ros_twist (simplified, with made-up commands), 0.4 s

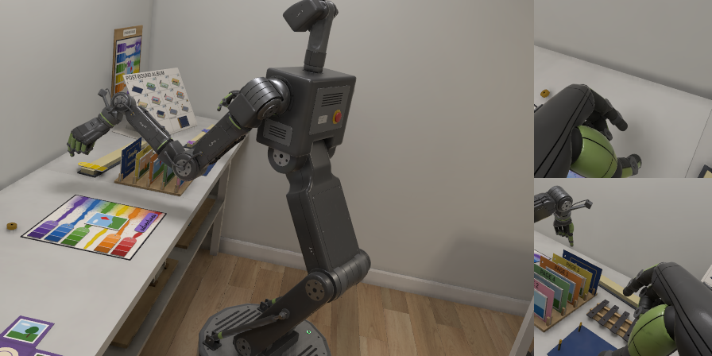R 439 -119 224, -1 58 -82, 64 63 44, 50, tips 15 2 124, 15 91 125, 6 44 74, -10 40 66, -21 39 60. L 560 458 118, 33 -5 -94, -12 -99 1, 19, tips 15 -23 125, 15 -71 126, 6 -43 74, -10 -41 65, -21 -39 59. Base. Camera -827 1377 727, 53 -77 -36, -78 -61 16

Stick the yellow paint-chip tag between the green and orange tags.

right_twist: {linear: {x: 0.000, y: -0.001, z: 0.000}, angular: {x: 0.00, y: 0.00, z: 0.00}}
right_gripper: {position: 0.050}
right_thumb: {thumb_x: 0.000, thumb_y: 0.000, thumb_z: 0.000}
right_index: {index_x: 0.000, index_y: 0.000, index_z: 0.000}
right_middle: {middle_x: 0.000, middle_y: 0.000, middle_z: 0.000}
right_ring: {ring_x: 0.000, ring_y: 0.000, ring_z: 0.000}
right_little: {little_x: 0.000, little_y: 0.000, little_z: 0.000}
left_twist: {linear: {x: 0.116, y: -0.180, z: -0.057}, angular: {x: -0.02, y: -0.01, z: 0.76}}
left_gripper: {position: 0.019}
left_thumb: {thumb_x: 0.000, thumb_y: 0.000, thumb_z: 0.000}
left_index: {index_x: 0.000, index_y: 0.000, index_z: 0.000}
left_middle: {middle_x: 0.000, middle_y: 0.000, middle_z: 0.000}
left_ring: {ring_x: 0.000, ring_y: 0.000, ring_z: 0.000}
left_little: {little_x: 0.000, little_y: 0.000, little_z: 0.000}
cmd_vel: {linear: {x: 0.000, y: 0.000}, angular: {z: 0.000}}
